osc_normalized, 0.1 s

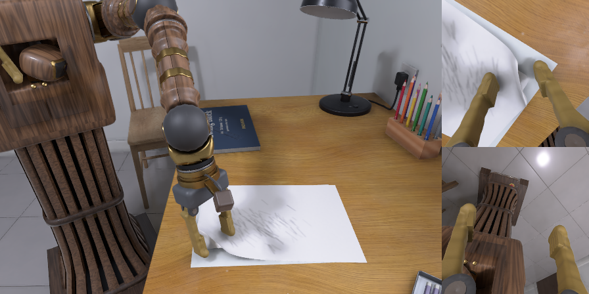R 336 -75 287, 0 0 -100, 0 -100 0, 100. L 656 210 25, 20 5 -98, 27 -96 0, 50. Camera 1008 54 437, -77 39 -51, 49 87 -6

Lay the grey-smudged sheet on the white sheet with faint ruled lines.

[0.000, 0.000, 0.000, 0.000, 0.000, 0.000, -1.00, -0.005, -0.001, 0.013, 0.000, 0.000, 0.000, 0.01]
